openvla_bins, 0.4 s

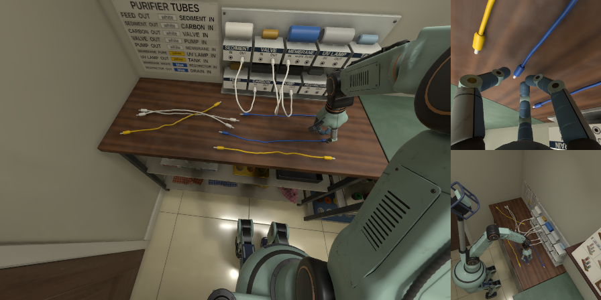R 416 -72 640, 31 47 83, -2 -87 50, 18, tips 0 -38 147, 7 4 146, -6 1 145. Base. Head 6 60. Camera 565, 0 -50 -87

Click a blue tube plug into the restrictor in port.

135 141 150 128 128 128 26 128 128 122 128 128 119 129 128 118 128 128 128 128 128
